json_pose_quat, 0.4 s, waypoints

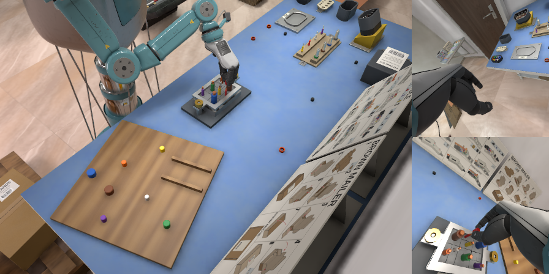R 482 -172 106, 0 0 -100, 71 -70 -1, 0, tips 16 37 124, 16 58 126, 6 44 67. L 378 498 247, 0 0 -100, -87 -50 0, 26, tips 15 -18 124, 15 -75 125, 7 -43 74. Base. Camera 592 -1006 858, -13 62 -78, 98 21 0
{"right": {"position": [0.482, -0.172, 0.106], "rotation": [0.002, -0.922, -0.388, 0.001], "gripper": 0.000, "thumb": [0.016, 0.037, 0.124], "index": [0.016, 0.058, 0.126], "middle": [0.006, 0.044, 0.067]}, "left": {"position": [0.378, 0.498, 0.247], "rotation": [0.000, 0.865, -0.501, 0.001], "gripper": 0.026, "thumb": [0.015, -0.018, 0.124], "index": [0.015, -0.075, 0.125], "middle": [0.007, -0.043, 0.074]}, "base": [0.000, 0.000, 0.000]}

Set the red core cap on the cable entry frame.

{"right": {"position": [0.480, -0.172, 0.102], "rotation": [0.001, -0.922, -0.388, -0.005], "thumb": [0.017, 0.042, 0.122], "index": [0.016, 0.053, 0.124], "middle": [0.006, 0.044, 0.066]}, "left": {"position": [0.378, 0.498, 0.248]}}
